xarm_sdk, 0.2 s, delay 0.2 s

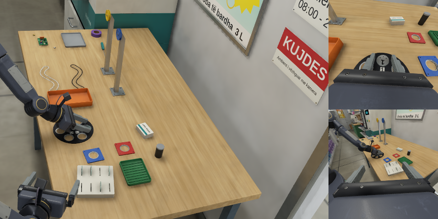R 354 -237 245, 57 78 -27, 81 -59 2, 110. L 616 182 19, 84 -15 -53, -17 -99 0, 47. Camera 126 -936 1109, 48 62 -61, 85 -49 18
right.set_servo_cartesian([354.4, -236.8, 245.0, 175.8, -74.0, 58.3])
right.set_gripper_position(850)
left.set_servo_cartesian([616.3, 181.7, 19.5, 179.8, -58.2, -9.6])
left.set_gripper_position(363)

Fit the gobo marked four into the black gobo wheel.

right.set_servo_cartesian([354.6, -236.6, 245.0, 175.6, -74.1, 58.4])
left.set_servo_cartesian([612.5, 174.0, 45.1, 179.8, -58.0, -9.8])
